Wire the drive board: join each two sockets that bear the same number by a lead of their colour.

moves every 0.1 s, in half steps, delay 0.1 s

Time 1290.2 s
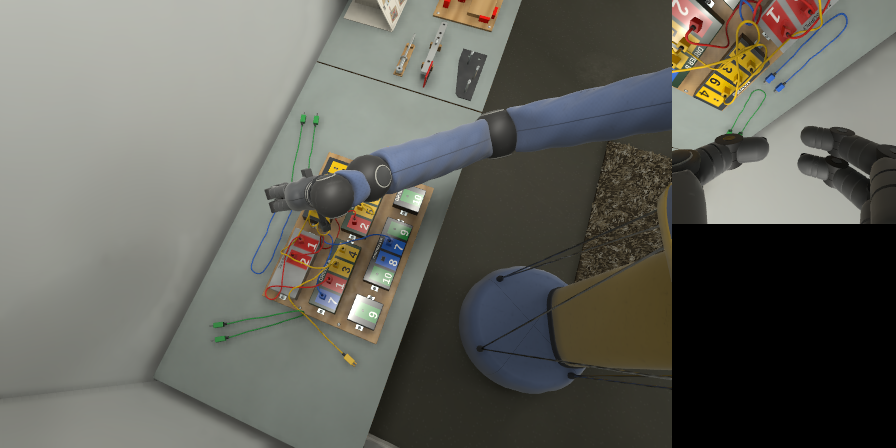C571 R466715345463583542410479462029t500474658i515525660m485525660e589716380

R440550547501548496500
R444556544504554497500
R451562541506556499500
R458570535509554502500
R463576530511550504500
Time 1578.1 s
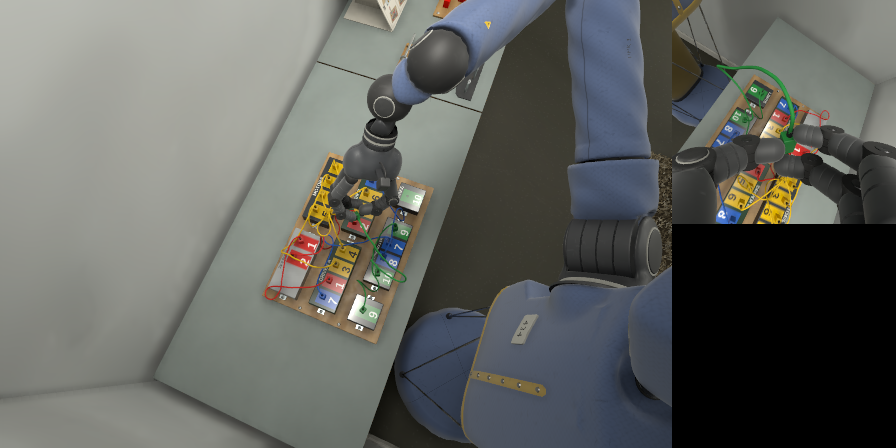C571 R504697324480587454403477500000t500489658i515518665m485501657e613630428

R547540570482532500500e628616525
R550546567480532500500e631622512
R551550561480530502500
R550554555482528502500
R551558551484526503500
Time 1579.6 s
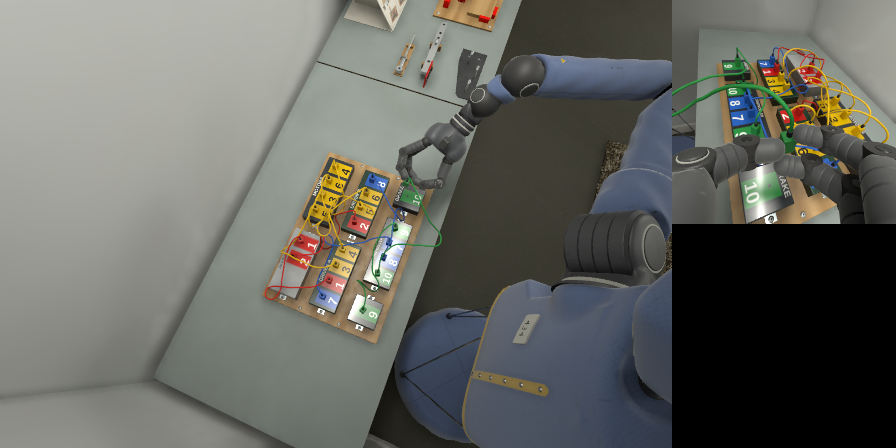C571 R539746363437558449430487571000t500489658i515518665m485501657e702711407

R517566503495510503500t500513492i500479488m500494497e541532453
R510552500498508500500t500515490i500477486m500493496e526522468
R504526499500504500500t500516489i500475485m500492495e513512483
Rt500515490i500477486m500493496e507502493
Rt500512492i500479488m500496497
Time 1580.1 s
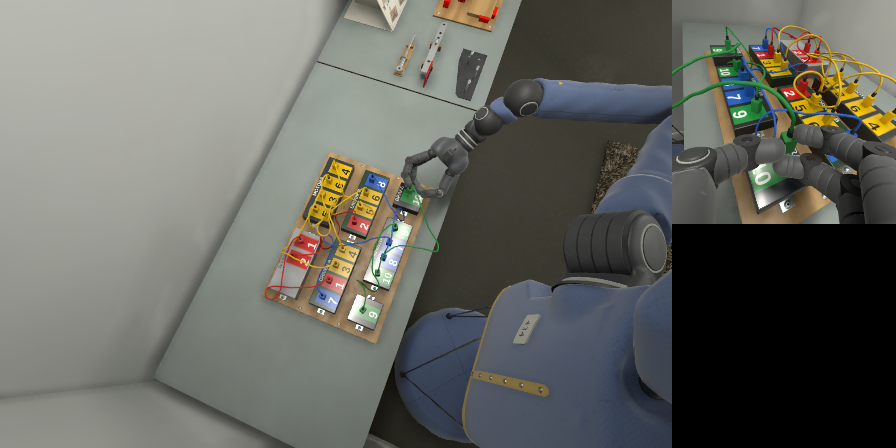C571 R543762364431554451437489577000t500490658i515518665m485500657e711719397

Rt500509495i500482490m500498499
Rt500508496i500483491m500499500
hold
R499498496
R497498496
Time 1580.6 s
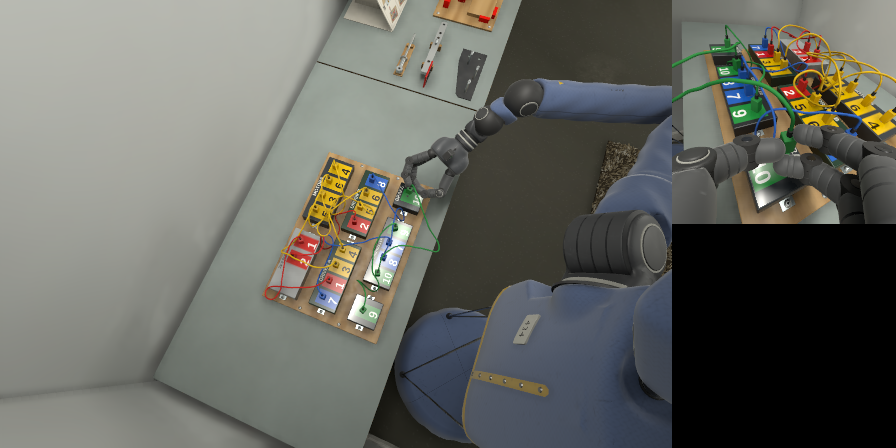C571 R543762364431554452437489577000t500489658i515518665m485500657e711719397

hold
hold
hold
R502504498498500500500
R502510500498502498500
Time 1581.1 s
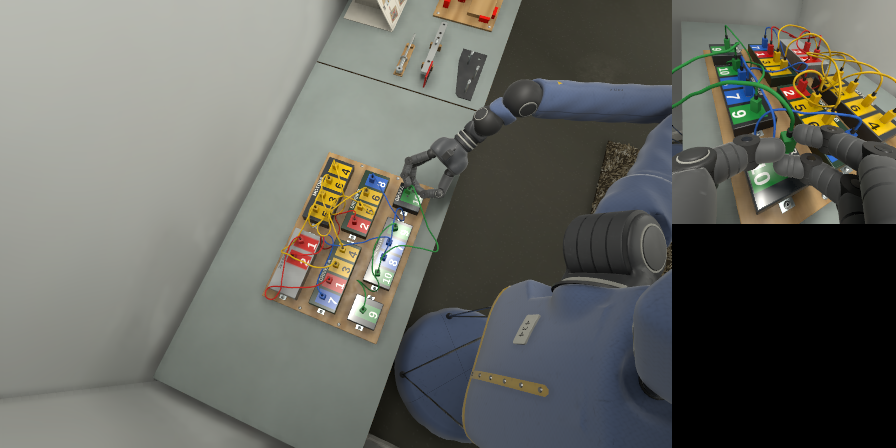C571 R543762364431554452437489577000t500489659i515518665m485500657e711718397

R504514499496504499500
R504512499496504499500
R504512501
R502512502498502498500
hold
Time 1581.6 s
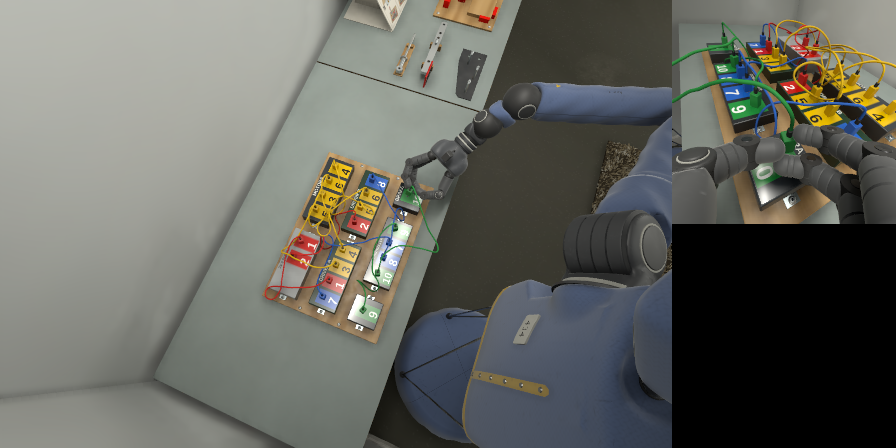C571 R543766365431553451439492578000t500489659i515518665m485500657e712719396

hold
hold
R500500498
R500502498
R498504498
R497502496500502500500e501508496
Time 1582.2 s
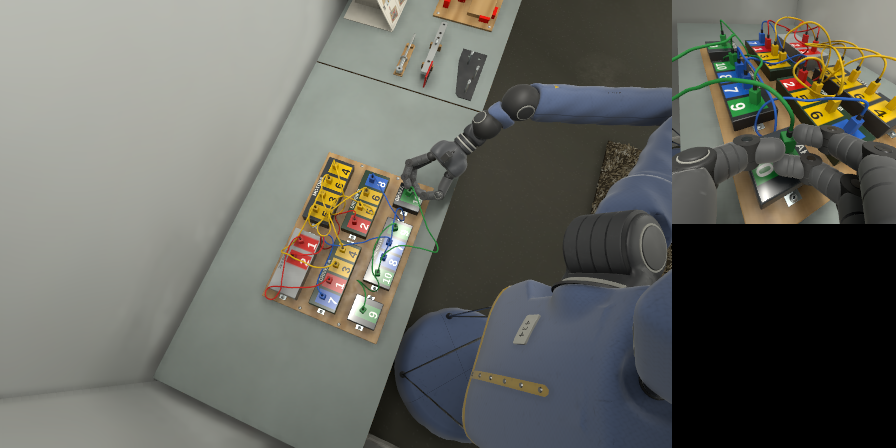C571 R543767365431554451439493579000t500489659i515518665m485500657e712719396

R497502496e501508496
Re501506496
R500502498
hold
hold
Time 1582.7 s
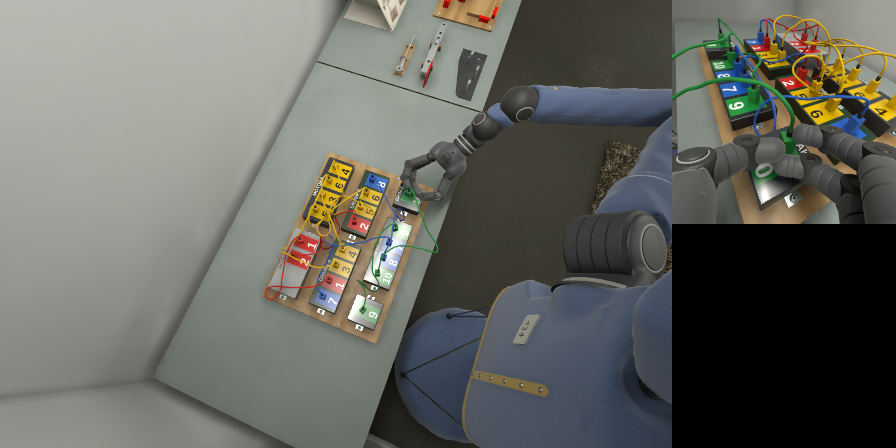C571 R543768365430553452440493579000t500489659i515518665m485500657e712719396

hold
R499500496
R500502498
R500502498t500509494i500482490m500498498
R500502498t500511493i500481489m500496498
Rt500513492i500479488m500495497
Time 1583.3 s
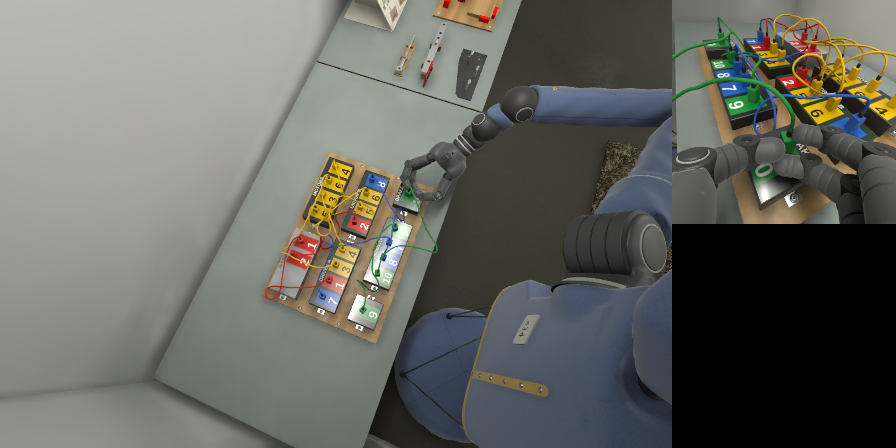C571 R543769365430553452440493579000t500489658i515518665m485500657e712719396

R500502498t500514491i500478487m500494496
Rt500516489i500476485m500493495
Rt500517488i500474484m500491494
Rt500516489i500476485m500493495
Ri500475485m500492495
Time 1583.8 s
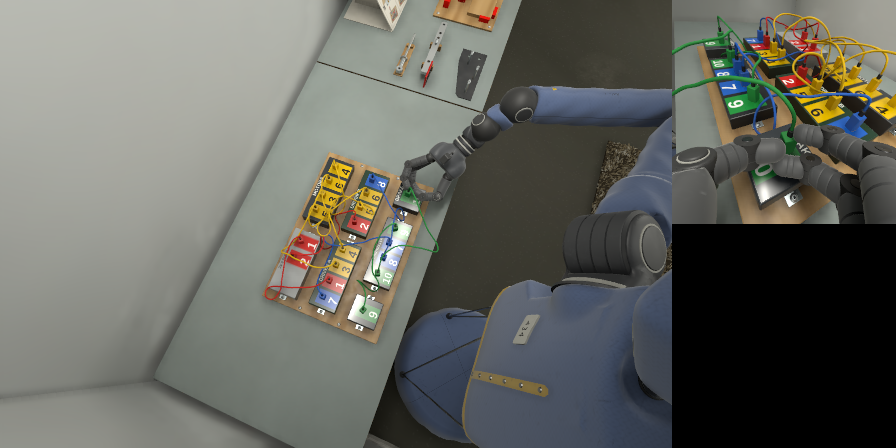C571 R543769365430553452440493579000t500490658i515519665m485500657e712719396

Rt500517488i500474484
R502500498
R502502498t500515490i500476486m500493496
R500504498t500517488i500474484m500492494
hold
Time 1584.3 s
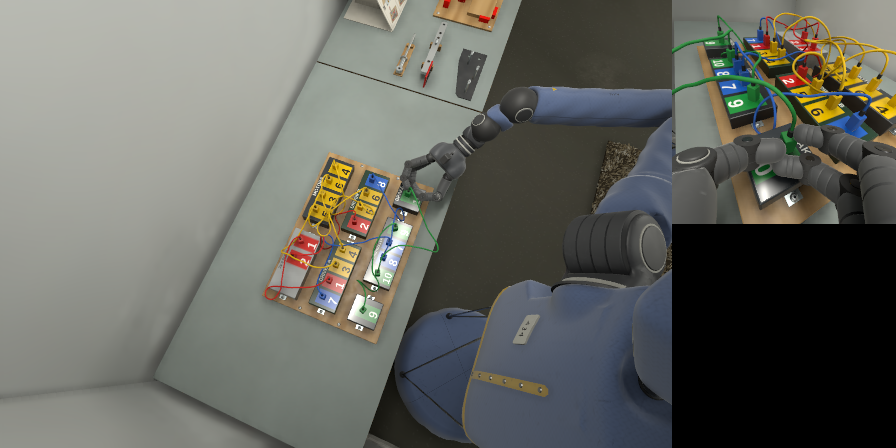C571 R543770365430553452440493579000t500490658i515519665m485499657e712719396

Rm500492495
Rt500517489
hold
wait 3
R501502496
R501504496
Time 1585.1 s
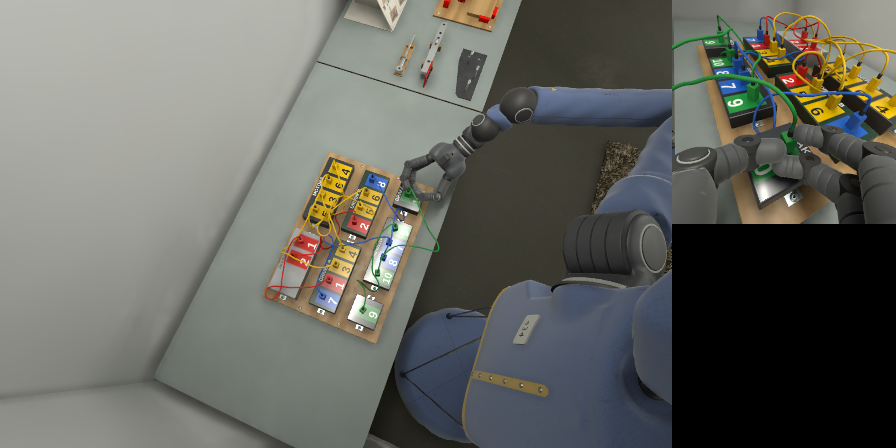C571 R543770365430553452440493579000t500491657i515519665m485499656e712719396

hold
R500506498
hold
hold
hold
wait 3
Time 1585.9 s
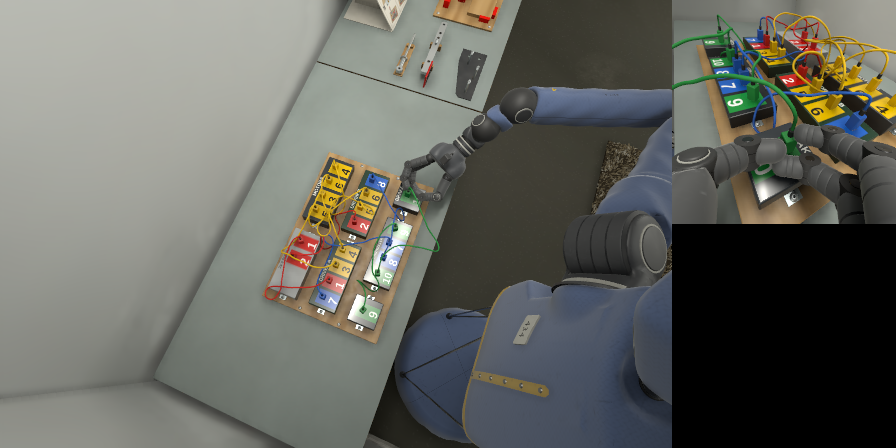C571 R543770365430553452440492579000t500491657i515519665m485499656e712719396

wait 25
R501506496500500500500
R501504496503500504500
R501504496505500505500
R501502496505500505500
Re506512489
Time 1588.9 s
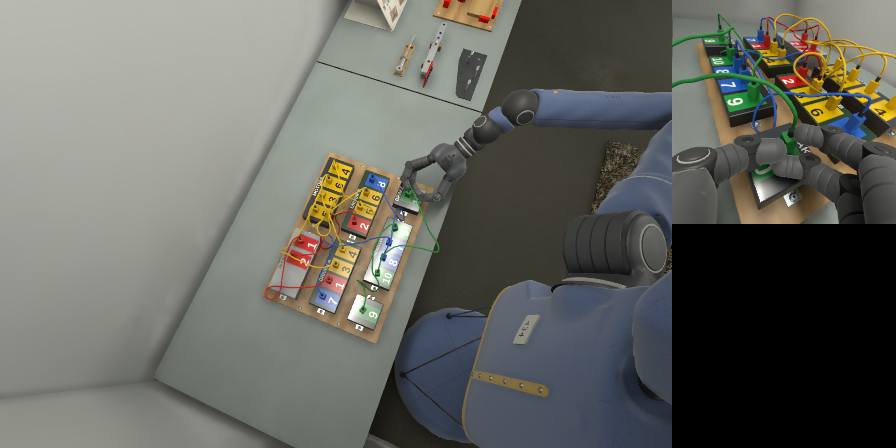C571 R543770365429552453440489579000t500491657i515519665m485499656e713720394

hold
hold
hold
R499504496
R499506496
R500506498
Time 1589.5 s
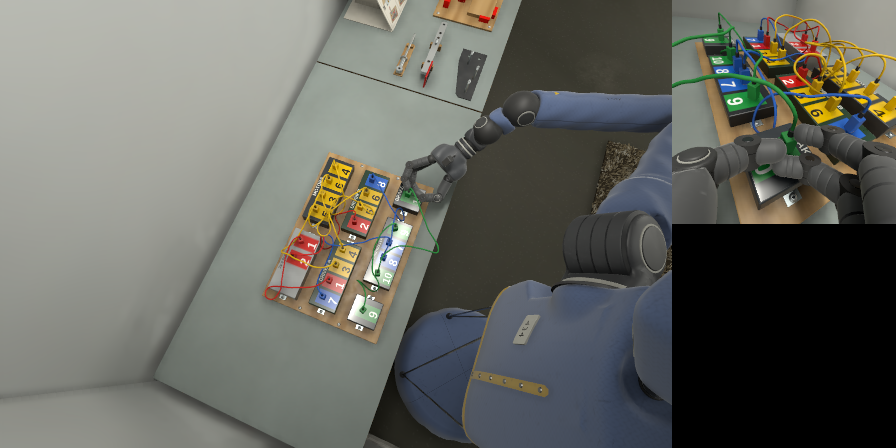C571 R543770365428552454440488579000t500491657i515519665m485499656e714722393

hold
hold
hold
R500506498504502497500
R500504498509504494500
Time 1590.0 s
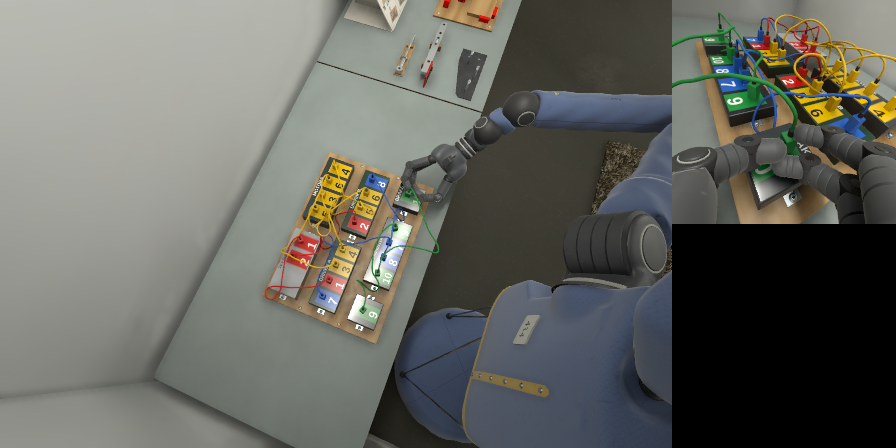C571 R543770365428552454440487579000t500491657i515519665m485499656e714722393

R500504498513506491500
R500504498513506491500
R500504498513506493500
R500504498511506494500
Re498502500
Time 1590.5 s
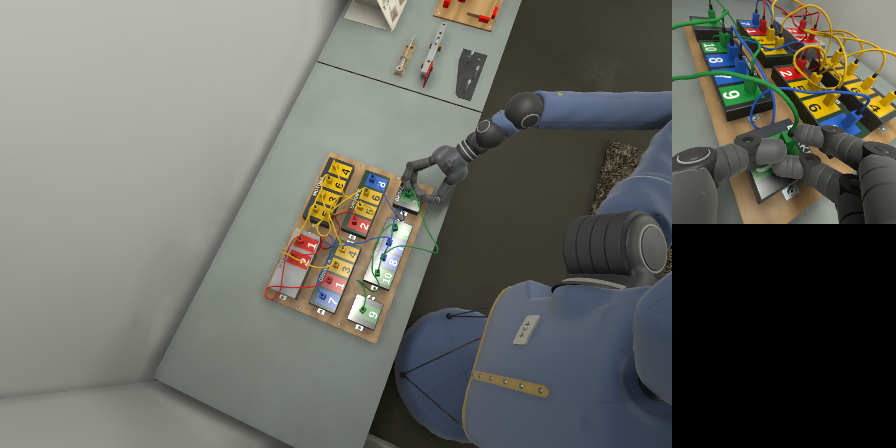C571 R543770365429559463443482580000t500491657i515519665m485499656e713719395

R498504500504502497500
hold
hold
R500506500
hold
R498508500
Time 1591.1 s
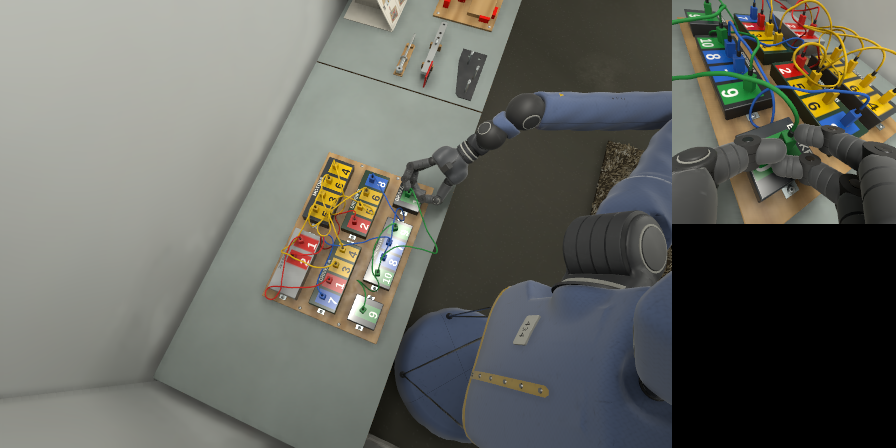C571 R543770365429561465444481581000t500491657i515519665m485499656e713719395

hold
hold
R498508498
R498510498
hold
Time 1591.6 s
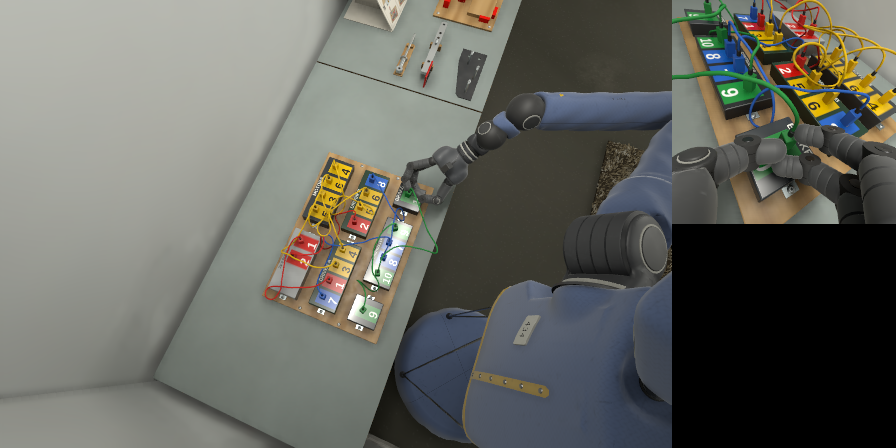C571 R543770365429561465444481581000t500491657i515519665m485499656e713719395

R498510500
hold
hold
hold
R498506498
R498508498
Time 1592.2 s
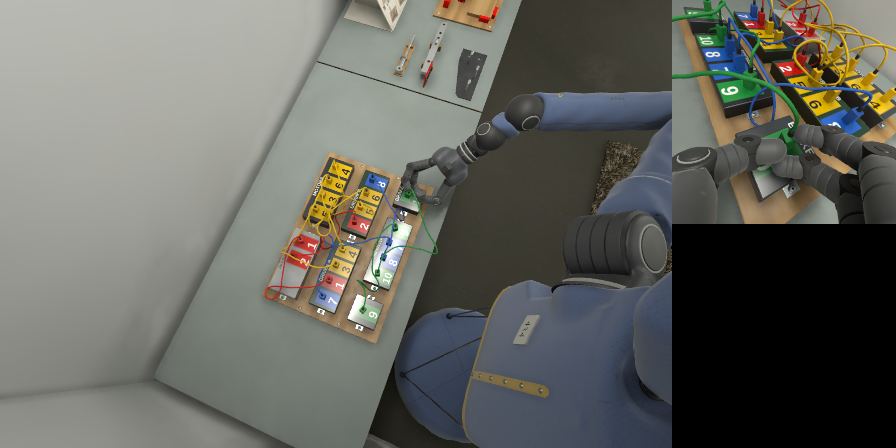C571 R543771365429561465444481581000t500491657i515519665m485499656e713719395

hold
R500510500
hold
hold
R498512498
hold
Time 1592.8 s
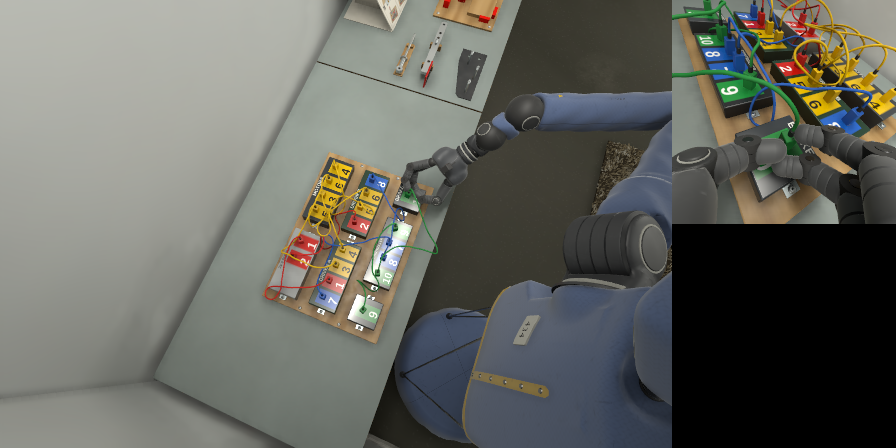C571 R543771365429561465444481580000t500491657i515519665m485499656e713719395

R500514498
hold
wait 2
R498510498
R498508498
R498506498
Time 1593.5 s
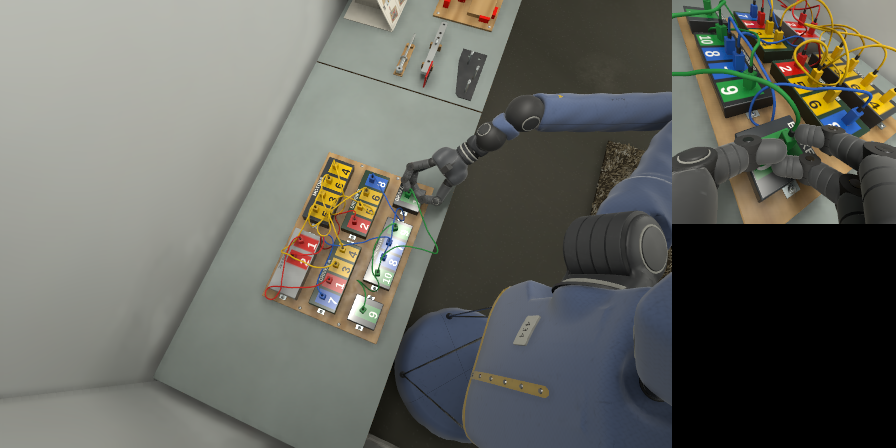C571 R543771365429561465444480580000t500491657i515519665m485499656e713719395

R498504498
R498502498
R498498498
R498496498
R498494498e501504496
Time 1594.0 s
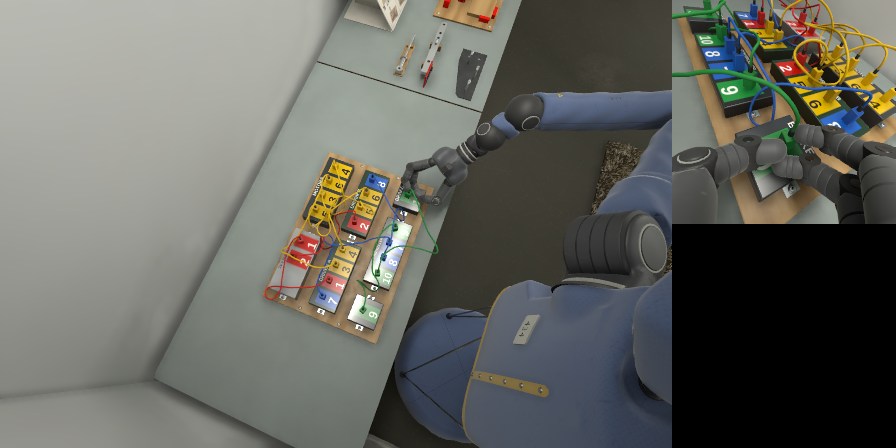C571 R543771365429561465444481580000t500491657i515519665m485499656e713718395

Re501506496
R498494498
hold
hold
R500494498
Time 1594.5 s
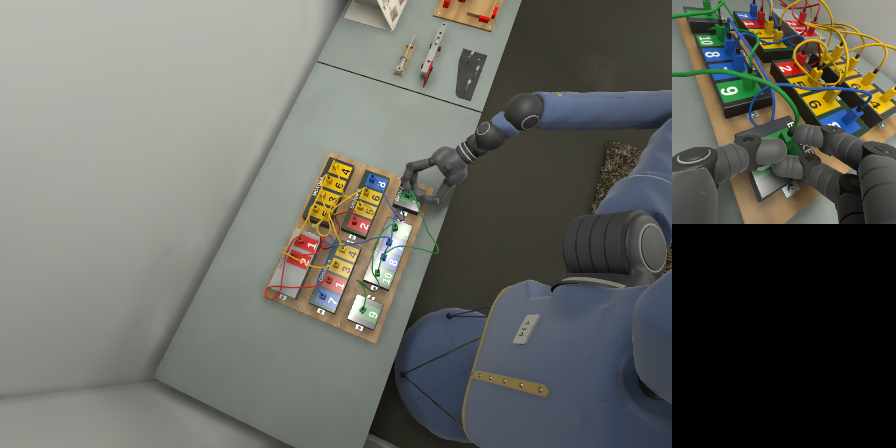C571 R543771365429562465444481581000t500491657i515519666m485499656e712719396

hold
R500492498
hold
hold
hold
hold
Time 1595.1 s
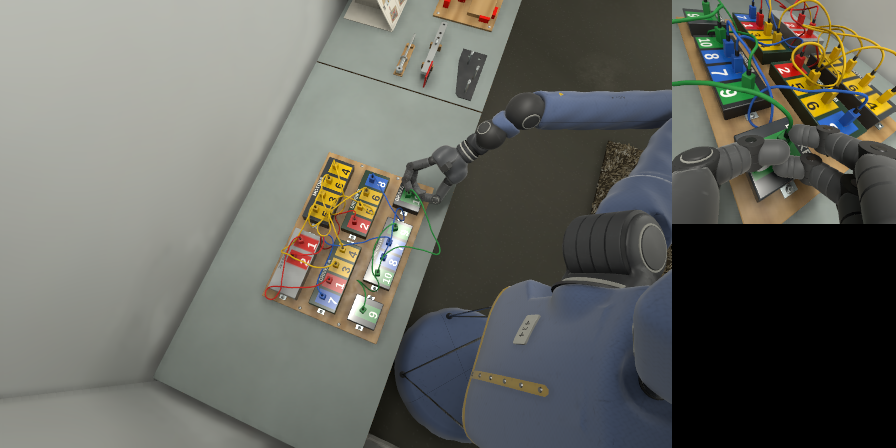C571 R543770366429561465444481581000t500495655i515512662m485501656e713719396

Rt500512493i500482489
R502502491
R501500494t500505496i500488492m500496498
R499498496t500492501i500501496m500510502
R499498496t500481504i500511498m500518503
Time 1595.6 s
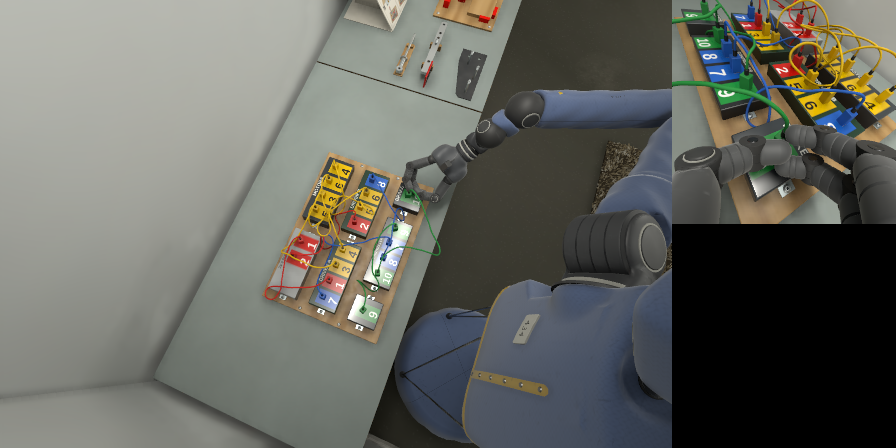C571 R543770366429561465444481581000t500495656i515510662m485502656e712718396

Rt500480505i500514499m500518504
Rt500484503i500514501m500515503
Rt500494500i500506500
hold
Ri500499500m500502500
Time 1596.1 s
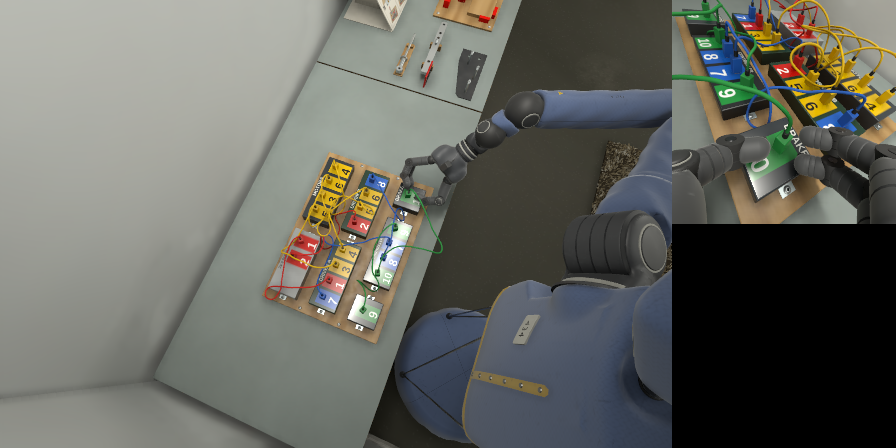C571 R543770366429561465444481581026t500475659i515524660m485522660e712718396

R500498500
R506494507
R511486516
R519478525e518506478
R523472534e520508476
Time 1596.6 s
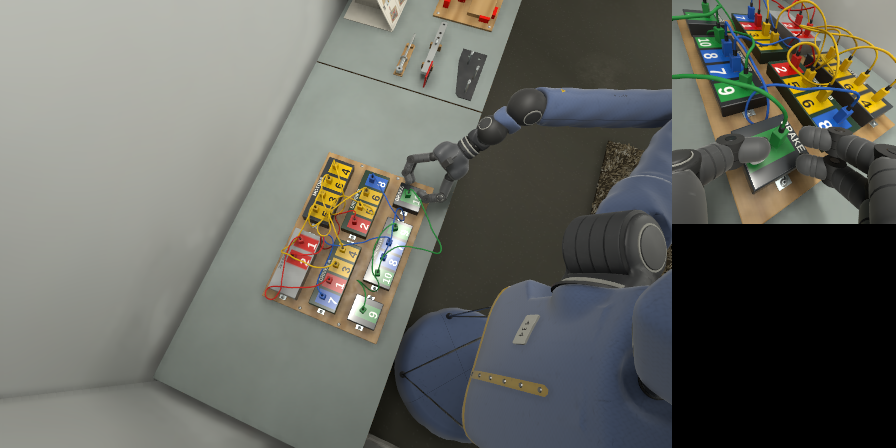C571 R544768368429561465444481581026t500475659i515523660m485523660e713718395

R528472537e520502476
R528474539e520498478
R529476541e518500478
R529476543e514500481
R527478541e515500483
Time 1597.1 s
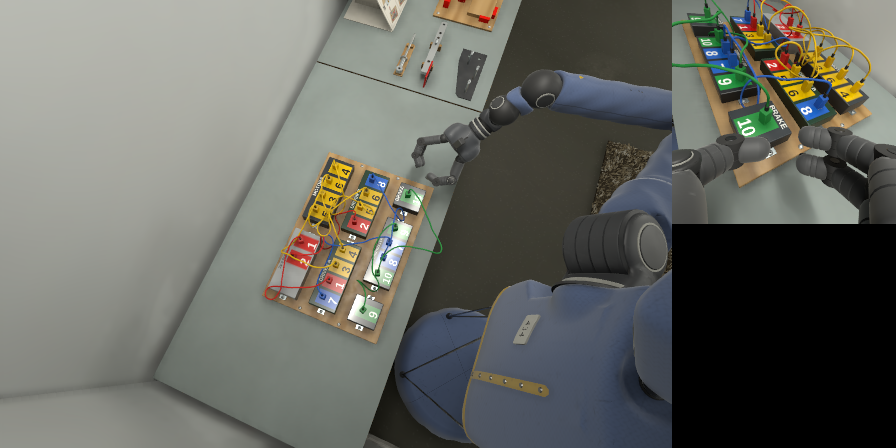C571 R551762379429561465444481581026t500475659i515523660m485523660e718719389

R524480538e510498488
R515486522
R506492507
hold
hold
R506474507t500497500i500503500m500503500
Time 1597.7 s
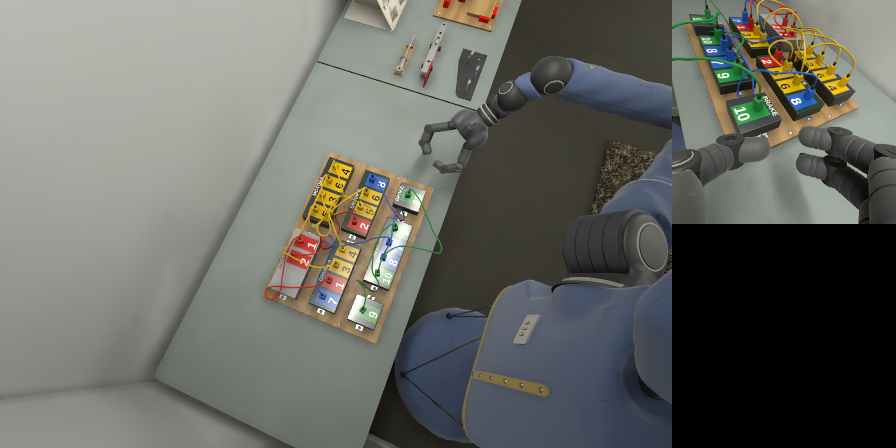C571 R555759386429561465444481581026t500475659i515523660m485523660e721718387

R512448518t500489501i500512501m500512501e498494502
R517428525t500486507i500520513m500520513e498496502
R518418529t500477517i500524517m500524517e495492507
R519414531t500474516i500527515m500527515e496488509
R519414531t500473511i500520506m500519506e493484514
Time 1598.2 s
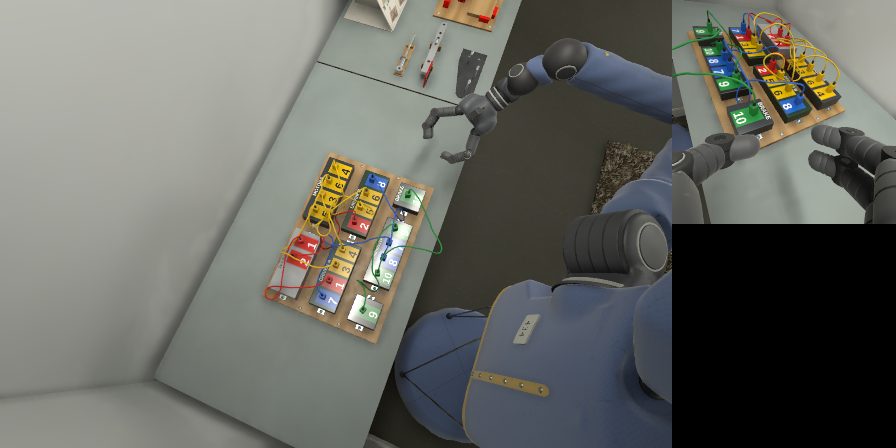C571 R559745391429561465444481581059t500461666i515542671m485542671e721717387

R521414531500498500500t500482503i500517502m500517502e495482513
R518418529e491484516
R515430523t500496499e493486514
R512444518m500502500e491488514
R506468509
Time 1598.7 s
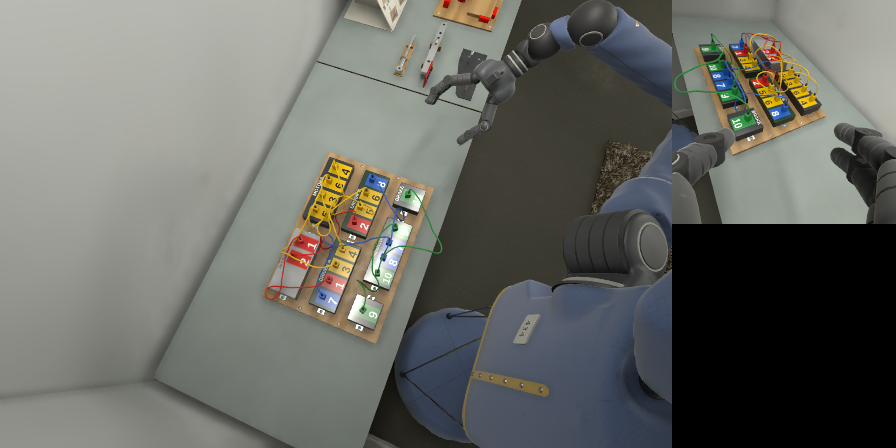C571 R563725400429561465444481580110t500433676i515566678m485566678e719713391

hold
hold
hold
hold
hold
